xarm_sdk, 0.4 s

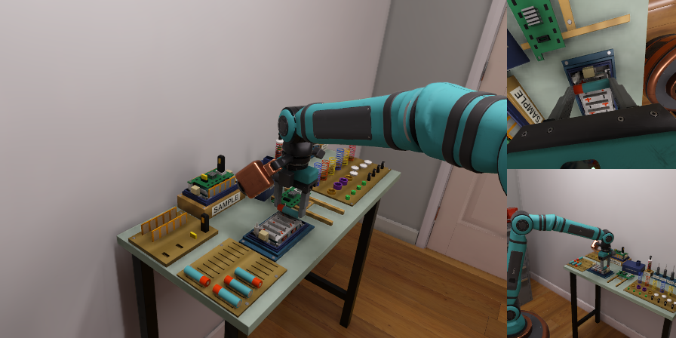R 699 -238 845, 0 1 -100, -99 -15 0, 63. Camera 201 407 1348, 63 -64 -45, -69 -72 6
arm.set_servo_cartesian([699.2, -238.1, 844.5, -180.0, 0.3, -81.2])
arm.set_gripper_position(488)

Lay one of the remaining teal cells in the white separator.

arm.set_servo_cartesian([698.5, -236.9, 837.3, -174.6, 0.4, -81.2])
arm.set_gripper_position(468)
